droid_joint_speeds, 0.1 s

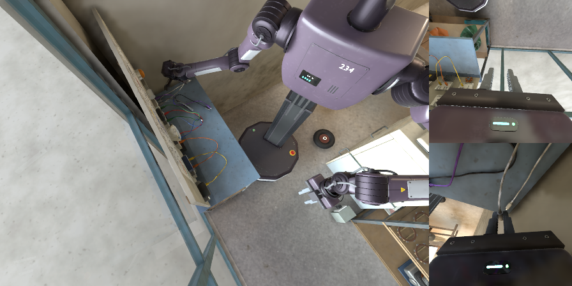R joints -8 20 51 67 19 -93 104, 135 -642 88, -40 1 -92, 6 -100 -4, 11. L joints 63 66 -77 126 -70 -24 115, 407 197 284, 26 -14 -96, 48 88 0, 30. Torso joints 935. Base. Camera 632 -44 1125, -24 -21 -95, -56 83 -4

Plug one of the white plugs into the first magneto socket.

[-0.21, -0.09, 0.04, 0.70, -0.25, -0.28, -0.51, 1.00, 0.00, 0.00, 0.00, 0.00, 0.00, 0.00, 0.00, 0.73, 0.000, 0.000, 0.000, 0.00]
